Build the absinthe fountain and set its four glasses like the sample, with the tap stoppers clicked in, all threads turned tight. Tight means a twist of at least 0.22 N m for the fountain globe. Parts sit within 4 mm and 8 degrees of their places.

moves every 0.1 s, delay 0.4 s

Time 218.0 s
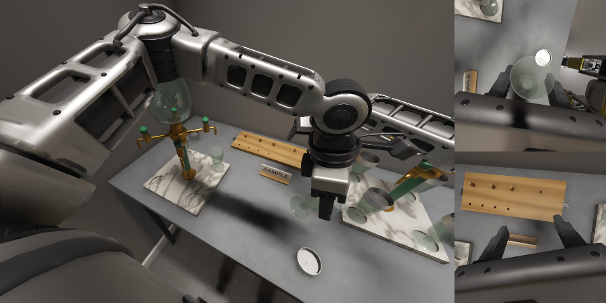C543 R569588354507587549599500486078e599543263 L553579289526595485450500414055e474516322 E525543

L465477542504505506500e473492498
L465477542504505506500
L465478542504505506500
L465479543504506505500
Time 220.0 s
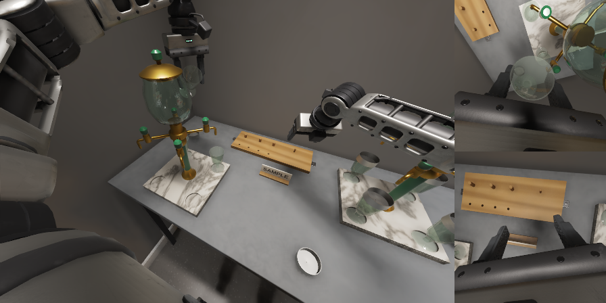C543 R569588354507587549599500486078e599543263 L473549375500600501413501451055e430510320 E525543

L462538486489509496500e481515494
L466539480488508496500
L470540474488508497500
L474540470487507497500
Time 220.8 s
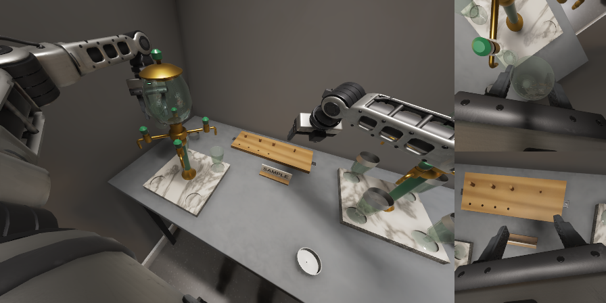C543 R569588354507587549599500486078e600543263 L439578369507596473403500477055e413525316 E525543

L502530454482506498500e495510497
L507525456482506498500e500508501
L510517466486505499500
L509510477491503499500
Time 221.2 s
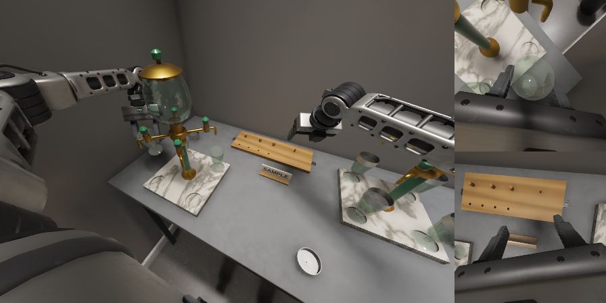C543 R569588354507587549599500486078e600543263 L432595352507587450401500487055e407533312 E525543

L505503488495502499500
hold
hold
hold
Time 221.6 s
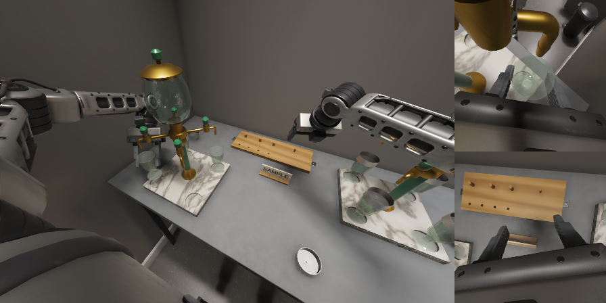C543 R569588354507587549599500486078e599543263 L435604335503573431400500495055e406537312 E525543

hold
L501502501502500500500
L501505502
L501511501
L500516501
L500516500501500500500
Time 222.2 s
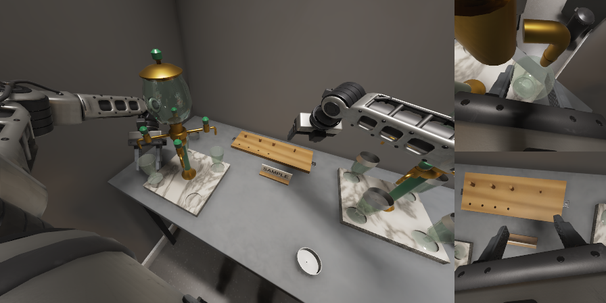C543 R569588354507587549599500486078e599543263 L435605333503571429400501496055e406538312 E525543

L500511500
L500506500
hold
hold
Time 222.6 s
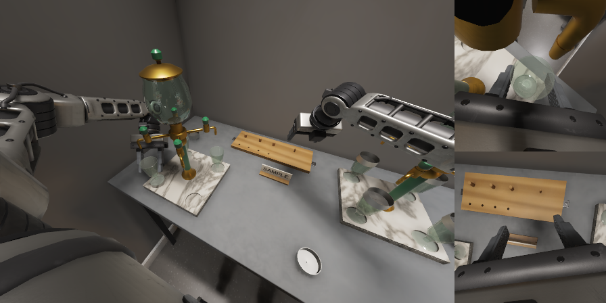C543 R569588354507587549599500486078e599543263 L436609334503572430400501496055e407539313 E525543

L500500500500500500525
hold
hold
hold
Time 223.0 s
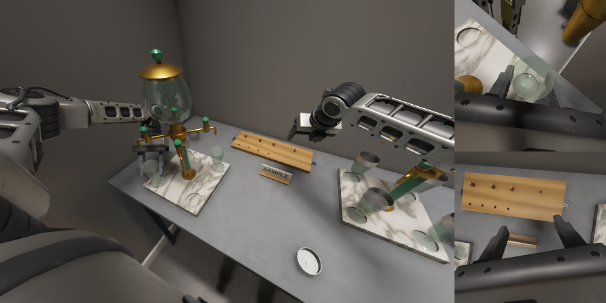C543 R569588354507587549599500486078e599543263 L436613334503572431400501496055e408541313 E525543

R501500497500501500500 L500498502
R507500482501507500500 L499488512
R513501465502513500500 L499476524501499500500
R518501453503516499500 L500471531506494500500
R520502448503518499500 L500472534511490501500
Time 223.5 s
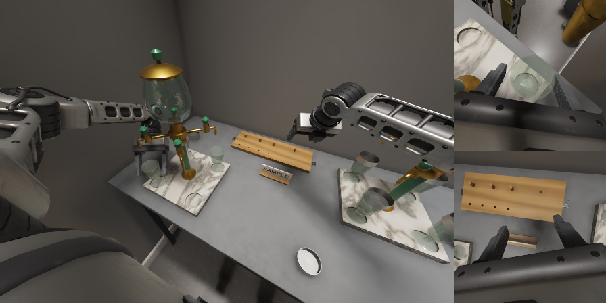C543 R569588354507587549599500486078e599543263 L436613334503572431400501496080e408541313 E525543

R522501445503520499500e526499468 L498474535514487502500e499485501
R524501445503520498500 L499474537514486503500
R526500446503520498500 L501474537514486504500
R528501447502520498500 L503474537513486504500
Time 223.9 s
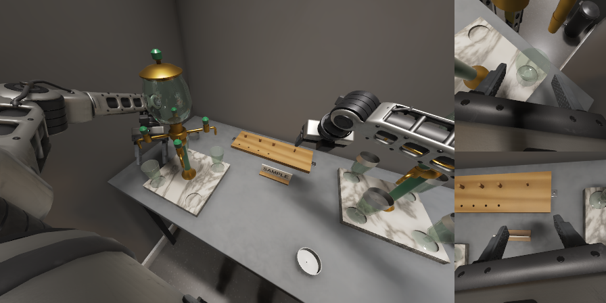C543 R574588341516585550595500470078e608544255 L436604343506575434400501493080e410539315 E525543

R530500448502520498500 L505474536513486505500
R532501448502520497500 L507473535513486505500
R535502449502520497500e513498462 L510471534512486506500
R537503451502520497500e511495461 L514469532512486507500
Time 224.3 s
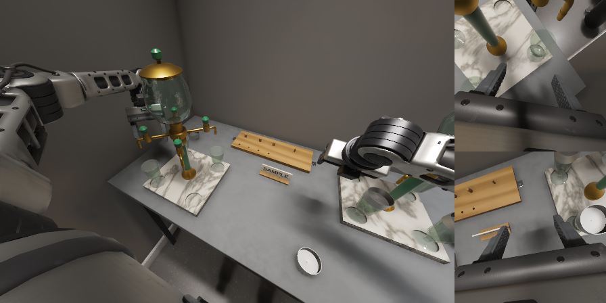C543 R584588318532582548583500444078e618544241 L436593358514587452404501473080e411533315 E525543

R539504453502520496500 L521467529511485507500
R540506454502519496500 L526465526510485507500
R540508455501519496500 L533463519508486506500e524478507
R541509456501520496500 L539463511506487505500
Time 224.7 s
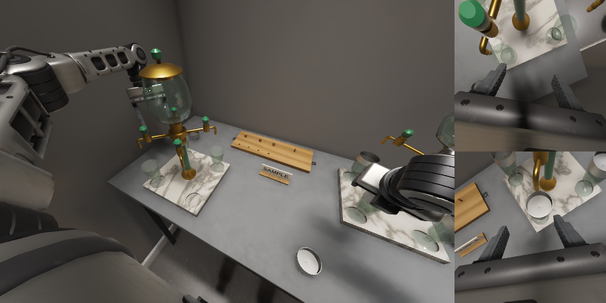C543 R597589296547579539564500423078e624544225 L439581373516595472411501453080e416528318 E525543

R540510459501520495500 L543465502504488504500
R539512460501519495500 L545468494502490502500
R538513462501519495500 L546471486500492500500
R536513463500519495500 L546472479498494498500e513484498
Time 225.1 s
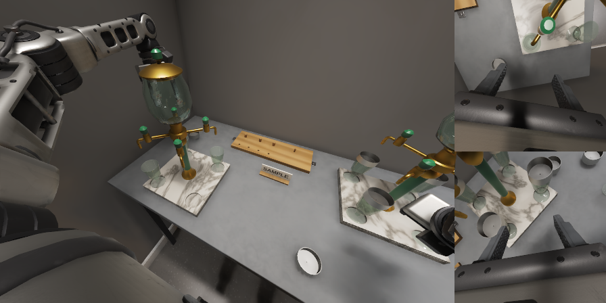C543 R614591275561575526539500408078e627544206 L450566384510599489424501436080e425520321 E525543

R533512464500519494500 L545474474497496497500
R530510464500519494500 L543477470496497496500
R525508465499519494500 L541479465495498494500
R521506467499518493500 L539480460495499493500e497491496
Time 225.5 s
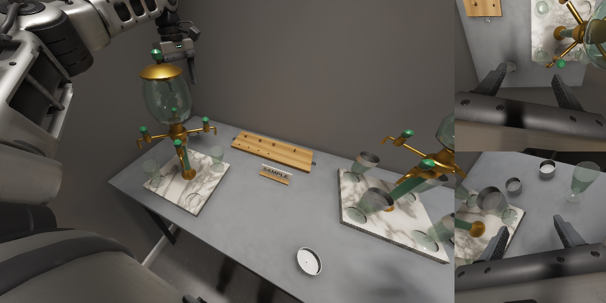C543 R630596258571570508511500401078e626543192 L469552382508600494434501425080e433513322 E525543

R515503472499516493500 L535481456494501492500e494492495
R509500478498512495500 L532482453493502491500e491496495
R504499488499507498500 L527484450492502489500e487499496
L521485447491503489500e483501495
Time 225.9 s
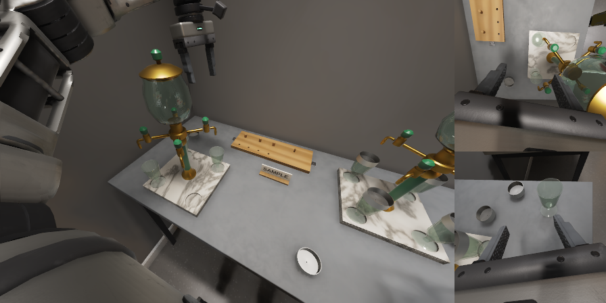C543 R643601242576564487483500401078e624542186 L487541369514598490438500421080e436508321 E525543

R500500500 L514486444490504489500e479503494
L508487442490505489500e476506493
L500488442490505489500e473508491
L494488442490505490500e472510490
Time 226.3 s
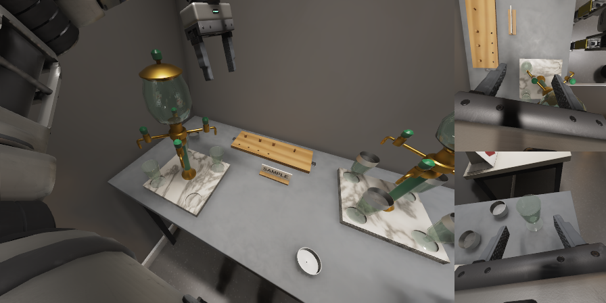C543 R648601233577558472465500406078e624542184 L501534349526595480437501423080e432506319 E525543

L489488442491506491500e471511489
L487489443492506491500e474510488
L488488443492506492500e476509487
L491487445492505493500e482506489
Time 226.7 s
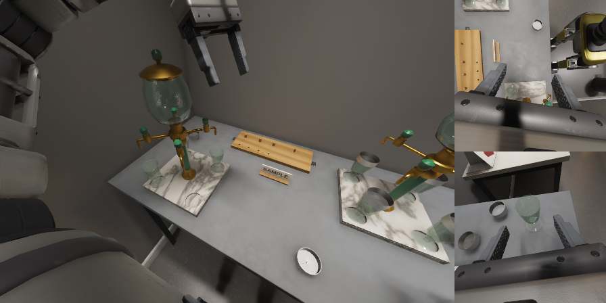C543 R648602233577558472465500406078e624542184 L504528324538586466432500427080e422507316 E525543

L496488455494504495500e489502493
L499491467496503497500e495499496
L501495482498502498500
hold
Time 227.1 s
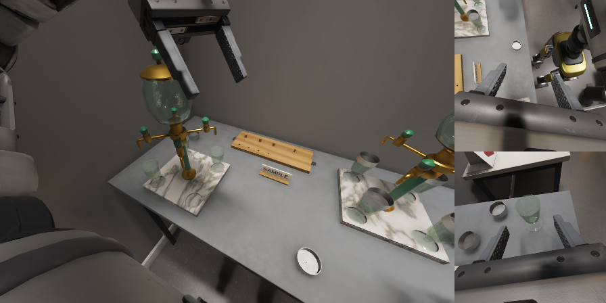C543 R648601233577558472465500406078e624542184 L500523299544576453426500432080e411511311 E525543

hold
hold
hold
R510507496
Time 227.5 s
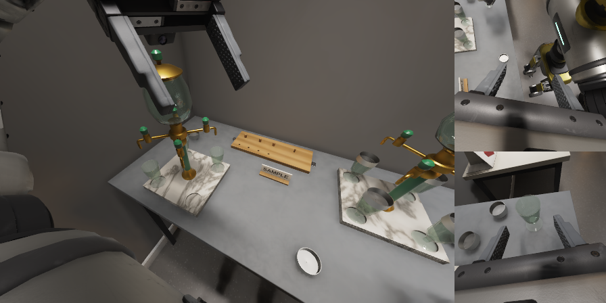C543 R648602233577558472465500406078e624542185 L498520285545571447424500436080e408511308 E525543

R520515493
R525519491
R525519491
R525518491
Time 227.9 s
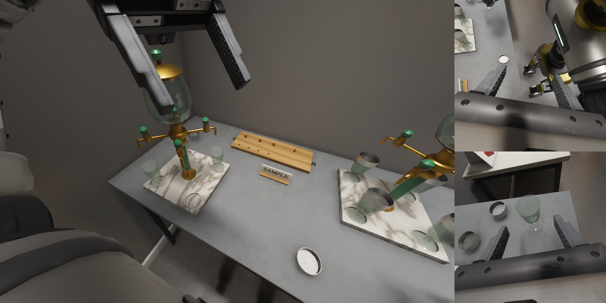C543 R648602233577558472465500406078e624542185 L498520284545571446423500436080e408512308 E525543

R523518491
R519514493
R513510496
R506505498
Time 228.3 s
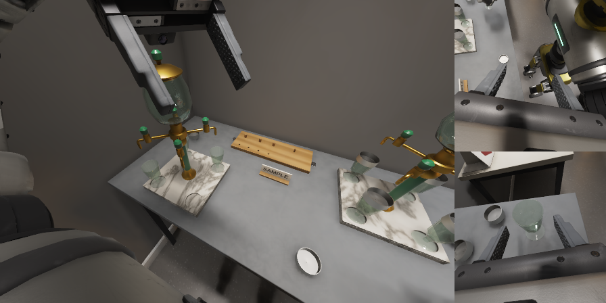C543 R657609230577558472465500406078e623542183 L498520285545571446423500436080e408512308 E525543

hold
hold
hold
R500499500500500500471
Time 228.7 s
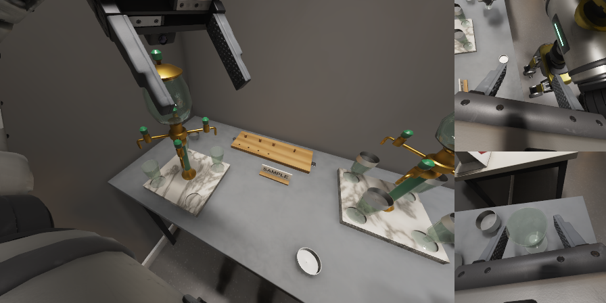C543 R666615226577558472465500406078e623542182 L498520285545571446423500436080e408512308 E525543

hold
hold
hold
R500495500
R500486500500500500494
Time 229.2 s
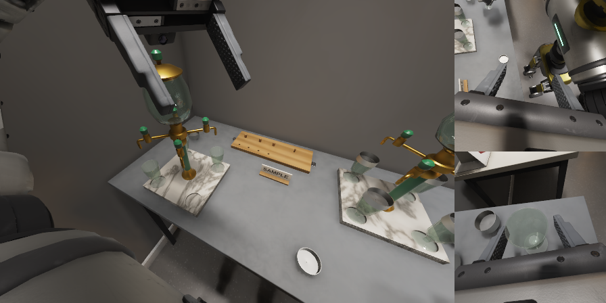C543 R666615226577558472465500406073e623542182 L498520285545571446423500436080e408512308 E525543

R497481504500496499500
R490483511500490499500
R481488520499485499500
R471492529499482499500
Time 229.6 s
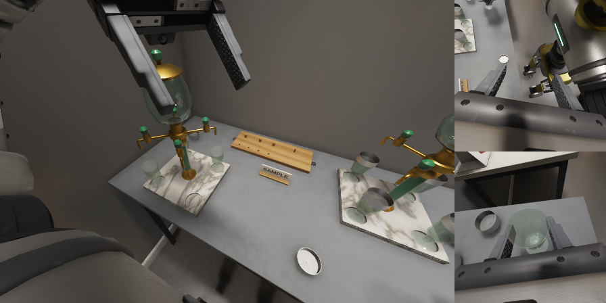C543 R666614226577558472465500406054e623542182 L498520285545571446423500436080e408512308 E525543

R463494536500481499500
R459495539500481499500
R457496539500482500500
R456497539500482500500e506510524
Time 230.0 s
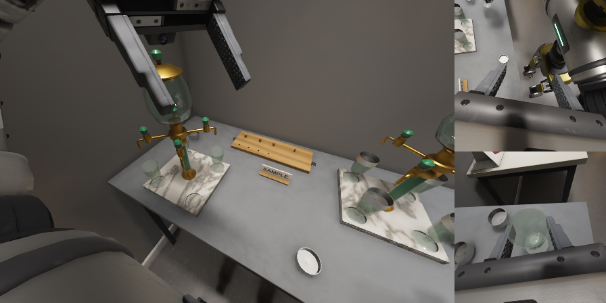C543 R662608231580557482478500403054e622540179 L498520285545571446423500436080e408512309 E525543

R456498539500482500500
R456498538500482500500
R454500537500482501500
R454499537500482501500
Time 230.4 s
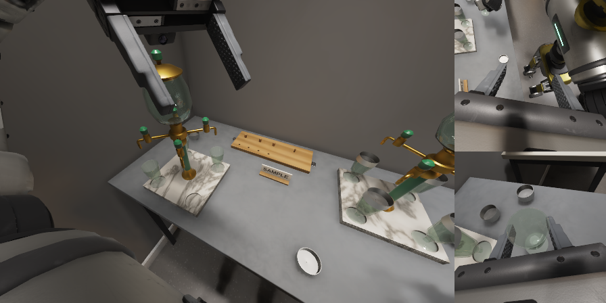C543 R645605247583556504505500400054e624543184 L498520285545571446423500436080e408512308 E525543

R453500536500482501500e499513536
R453500536500481501500
R453500534500481501500
R452500532499481501500
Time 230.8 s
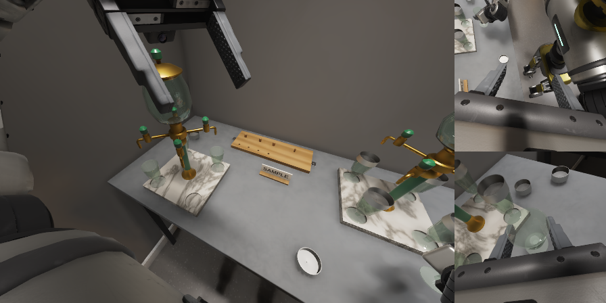C543 R626604263578556526532500405054e626549197 L498519285545571446423500436080e408511308 E525543

R452500530499481501500e492509534
R453500529499480501500e491506532
R454499527500480501500e491505528
R454500524499481501500e490505527
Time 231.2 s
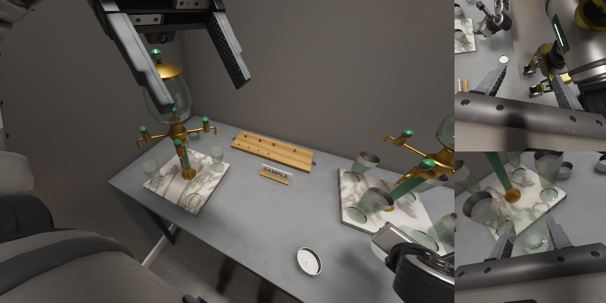C543 R606605279567557546556500417054e625555212 L498520285545571446423500436080e408511308 E525543

R454499522499481501500e489504526
R453499521499481500500e489503526
R453499519500480500500e487502525
R453498517500480501500e487500523
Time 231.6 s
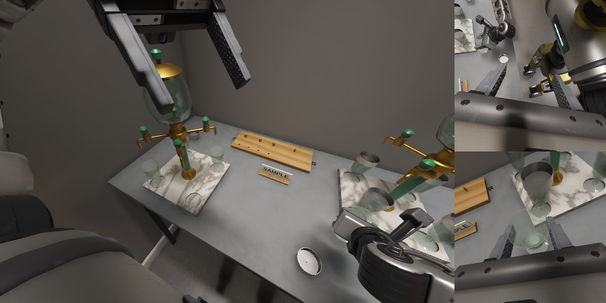C543 R586605292551559563578500437054e621558225 L498520285545571446423500436080e408511308 E525543

R452498516499481501500e487500523
R451497515499481500500e485500524
R450497514500481500500e484500524
R450497513500481500500e483498524
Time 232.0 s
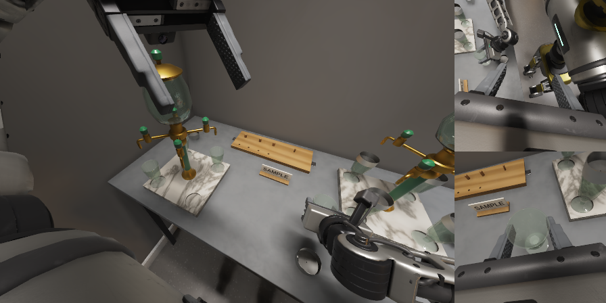C543 R566604301531560574592500461054e616560237 L498520285545571446423500436080e408512308 E525543

R449497512500480501500e482496523
R447497512501480501500e480497523
R446497511501481500500e477497524
R445497510501481500500e475497523
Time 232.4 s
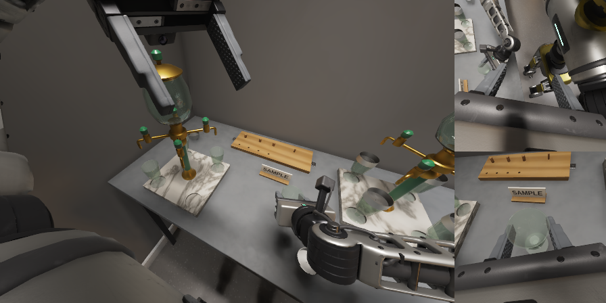C543 R545604308509561579599500489054e609560247 L498520285545571446423500436080e408512308 E525543

R445498510501480501500e475496521
R445498509501480501500e474495520
R444499508501481501500e471495520
R444501507501481501500e470496518
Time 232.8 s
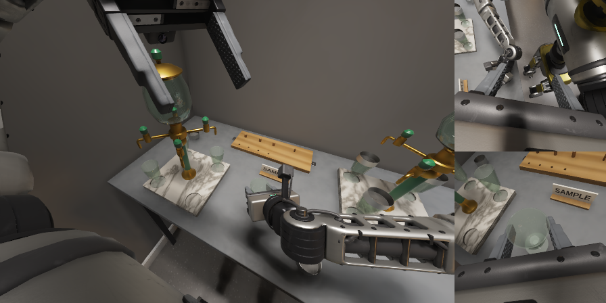C543 R522602313486560579598500518054e600559258 L498519285545571446423500436080e408511308 E525543

R445503506501481500500e468496517
R446504505501481500500e468495515
R453505503500483501500e471495512
R465505501500486501500e476494509
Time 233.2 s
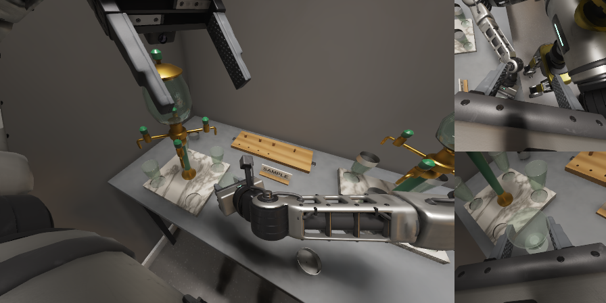C543 R498602318463559572589500545054e588557267 L498520285545571446423500436080e408511308 E525543

R479504500500491500500
R491502500
hold
R501500500
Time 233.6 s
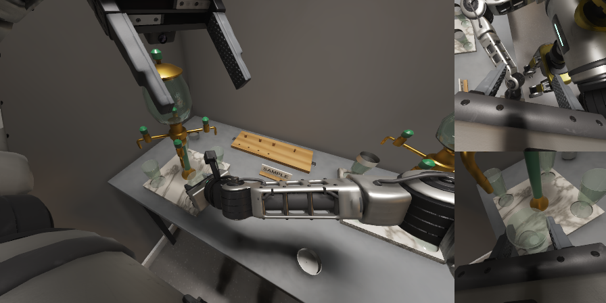C543 R475604320445558560574500568054e575555274 L498520285545571446423500436080e408511308 E525543

hold
hold
R500502500
R500505499
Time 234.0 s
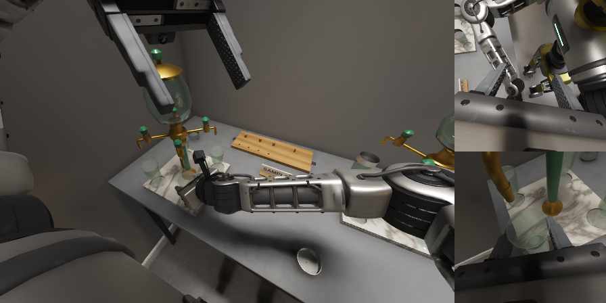C543 R470605320440558556568500573054e571554275 L498520285545571446423500436080e408512308 E525543

R500510499
R500514500
R500514500
R500511500
hold
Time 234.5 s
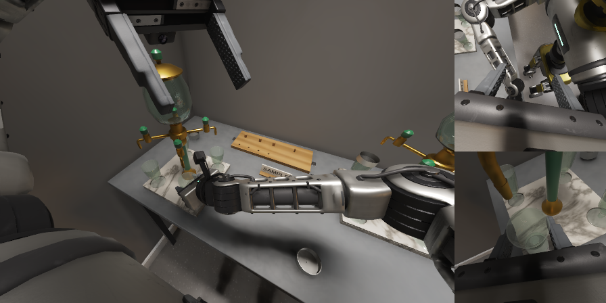C543 R470606320440558556568500573054e571555275 L498520285545571446423500436080e408512308 E525543

hold
hold
R500501500500500500526
hold
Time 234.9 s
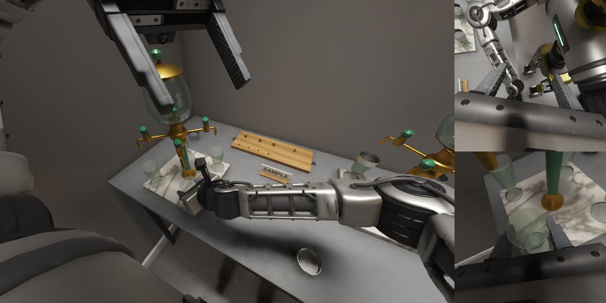C543 R470611320440558556568500573054e570559274 L498520285545571446423500436080e408512308 E525543

hold
hold
R502498498
R511490490
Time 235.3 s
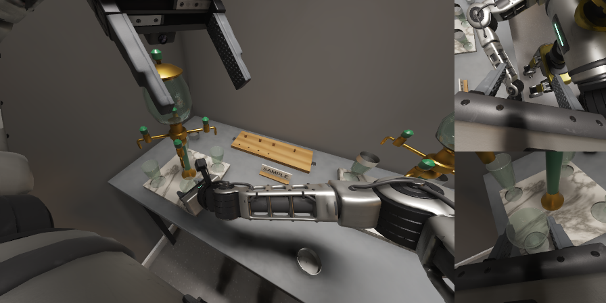C543 R470612320440557556568500573072e570560274 L498520285545571446423500436080e408512309 E525543

R522481482500501500500e525487497
R534477478499505499500
R542478478498510498500
R550484482498514498500
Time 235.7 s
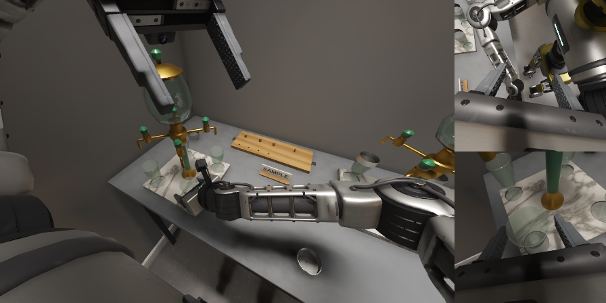C543 R471611319440558556568500573080e571560274 L498520285545571446423500436080e408512308 E525543

R555492487498516498500e536497481
R558499492498517498500e536498478
R560504494498517498500e535499475
R560508495497517498500e535502471
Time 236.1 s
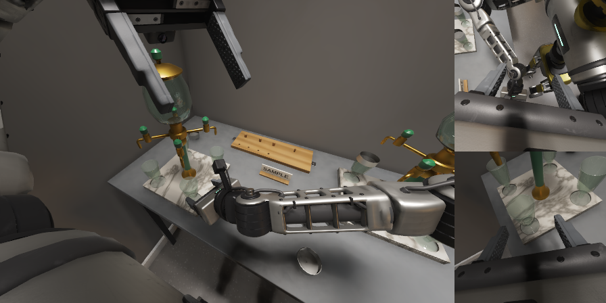C543 R486602310447559560575500566080e583555271 L498519285545571446423500436080e408511308 E525543

R559509496497517499500e532502469
R559510495498517499500e530501467
R559511494498517499500e528501465
R558511493498517499500e525500464
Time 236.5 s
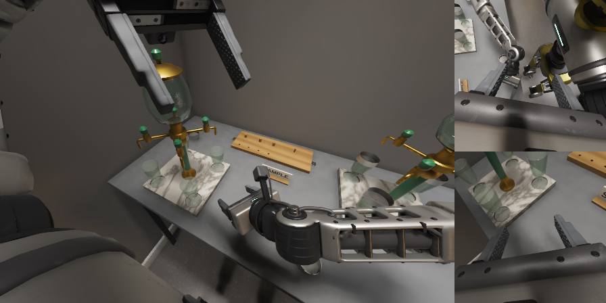C543 R510602306464563569589500546080e599554261 L498520285545571446423500436080e408511308 E525543

R558511491498518500500e522499463
R558511489499518500500e520499461
R558510487499518500500e517498460
R557509484499518500500e515496459
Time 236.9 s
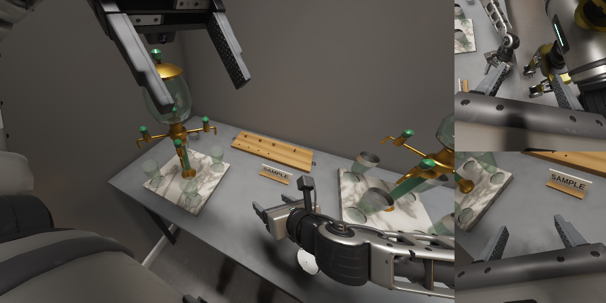C543 R536606303483565574597500523080e612555247 L498520285545571446423500436080e408512308 E525543

R556508482499518500500e513494459
R556507480499518499500e510494459
R555506479500518499500e508493459
R554505477500519500500e506491460
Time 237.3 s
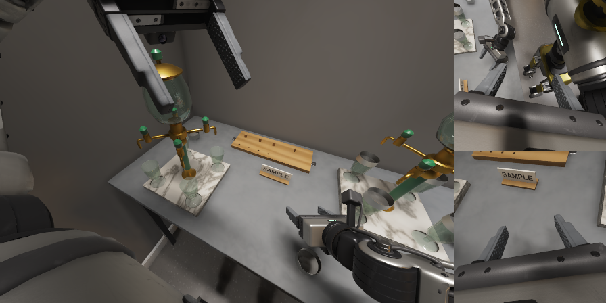C543 R560610298502567574600500496080e621554229 L498520285545571446423500436080e408512308 E525543

R554504475500519500500e503489462
R554503474500518500500
R554503474500518500500
R554503474500518499500
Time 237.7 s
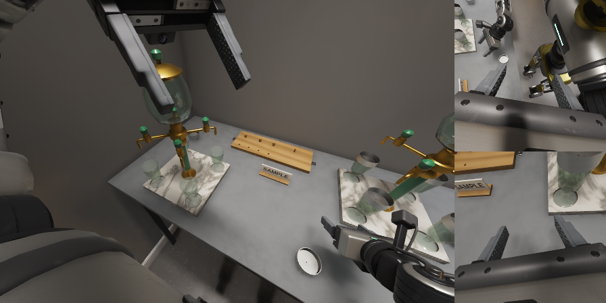C543 R584613289522567571595500470080e625551211 L498520285545571446423500436080e408512308 E525543

R553504474500518499500
R553504475500518500500
R554503475500518500500
R555503476500518500500
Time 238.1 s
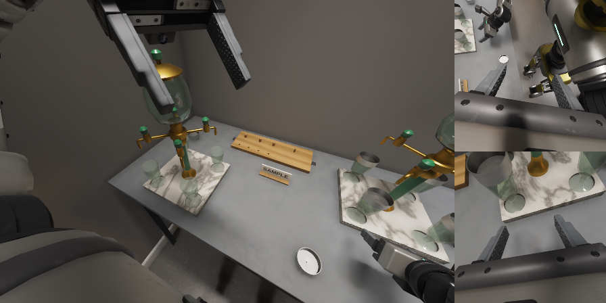C543 R607615277540567562584500445080e626546194 L498520285545571446423500436080e408512309 E525543

R555504477500518500500
R554504479500517500500
R554505480500517500500
R555504481500517500500
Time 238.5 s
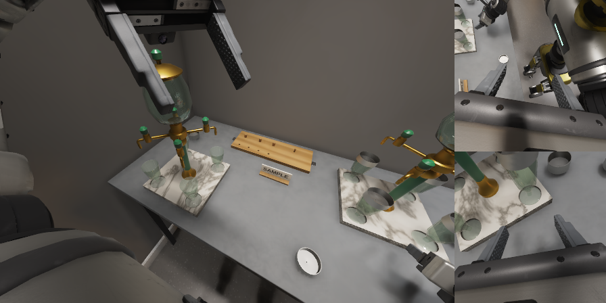C543 R630616266556567549566500425080e624542183 L498520285545571446423500436080e408512308 E525543

R555504481500516500500
R555503482500516500500
R553503482499516500500
R543501486499513499500
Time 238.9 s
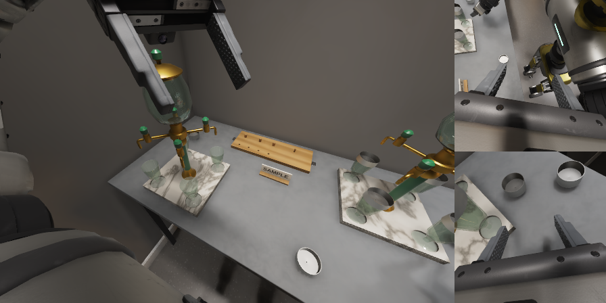C543 R654618257566567533545500411080e622540179 L498520285545571446423500436080e408512308 E525543

R531501489500509499500
R517500494
R505499498500501500500
hold
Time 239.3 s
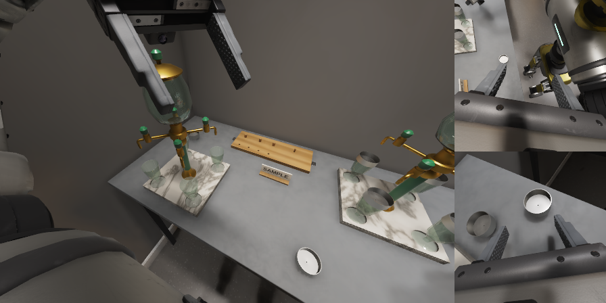C543 R677619249572567517523500403080e623541182 L498520285545571446423500436080e408512308 E525543

hold
hold
hold
R512511503
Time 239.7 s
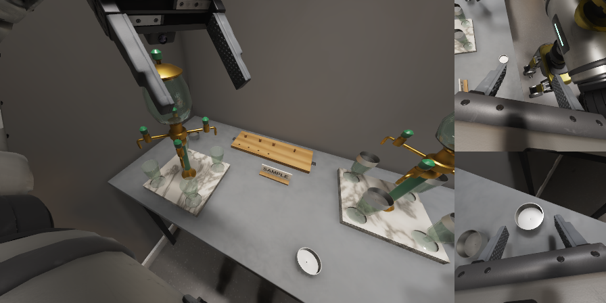C543 R683619247573567513517500401080e624542183 L498520285545571446423500436080e408512308 E525543

R523521505
R523522505
R516515503
R508508501
hold
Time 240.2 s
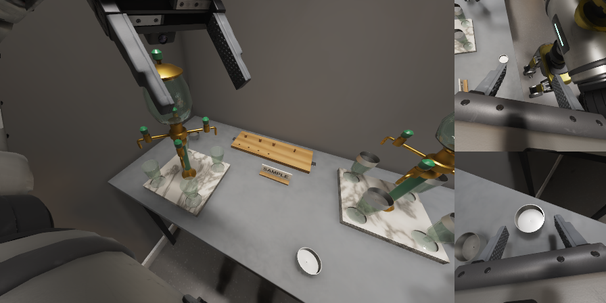C543 R686622247573567513517500401080e624543185 L498520285545571446423500436080e409512309 E525543

hold
hold
R500499500500500500473
hold
